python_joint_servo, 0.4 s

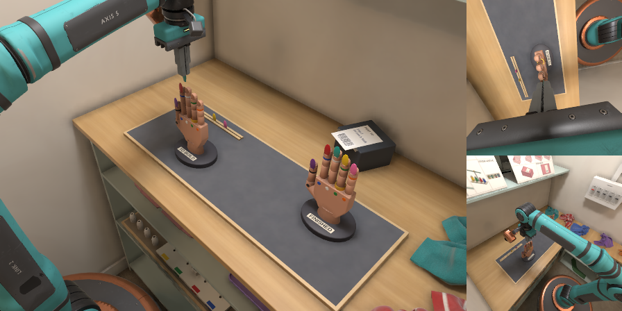R joints -24 -10 93 0 98 -84, 498 195 1125, 0 0 -100, -95 -31 0, 1. Camera 225 -632 1604, 33 68 -66, 90 -44 0
arm.servo_j([-0.420, -0.177, 1.615, 0.000, 1.706, -1.463])
arm.gripper.move(0.001)

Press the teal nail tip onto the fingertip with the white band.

arm.servo_j([-0.418, -0.182, 1.658, 0.000, 1.668, -1.465])
arm.gripper.move(0.000)
